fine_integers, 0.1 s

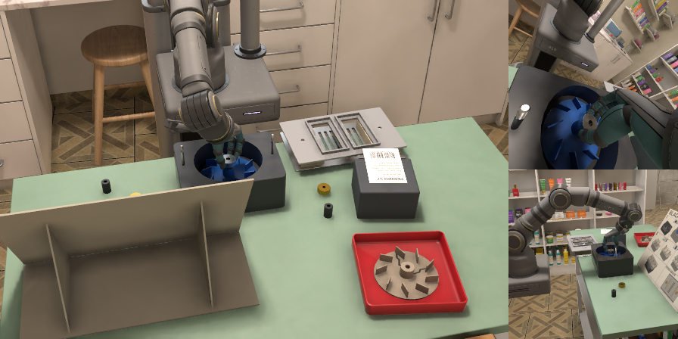R 470 -3 866, 0 -1 -100, -74 67 -1, 24, tips 13 20 104, 19 56 105, 5 57 105. Base. Camera 1562 -182 1748, -75 16 -64, 21 98 0
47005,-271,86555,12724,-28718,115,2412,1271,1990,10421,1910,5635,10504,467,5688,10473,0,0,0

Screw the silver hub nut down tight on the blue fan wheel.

46980,-193,86527,3951,-31187,6,912,1748,5126,9136,1775,4095,10011,445,4273,9866,-6,-13,1
